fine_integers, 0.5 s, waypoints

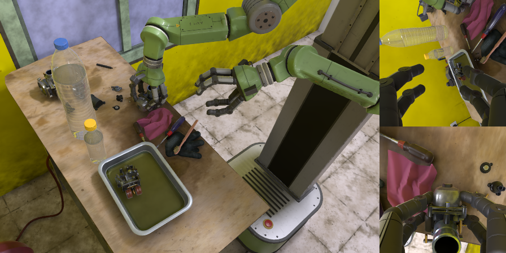R 443 -378 42, 18 4 -98, 26 -97 0, 36, tips 18 -19 147, 18 33 146, -18 30 147, -18 -34 147. L 405 -151 231, 74 -47 -48, -32 40 -86, 58, tips 18 37 147, 18 -37 147, -18 -37 147, -18 37 147. Camera 852 240 826, -45 -44 -77, -77 63 9
44313,-37846,4161,-30809,-4057,-2918,3576,1848,-1883,14659,1842,3293,14650,-1842,3026,14674,-1842,-3404,14669,40454,-15130,23083,-9423,21068,-11303,5788,1842,3721,14677,1842,-3667,14654,-1842,-3666,14654,-1842,3659,14686

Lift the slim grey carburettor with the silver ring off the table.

44379,-37778,5620,-30844,-3843,-2763,1860,1849,839,13221,1842,-1022,12800,-1842,-1223,12658,-1842,856,12928,40445,-15151,23085,-9423,21070,-11301,5823,1842,3703,14676,1842,-3654,14688,-1842,-3654,14688,-1842,3696,14689
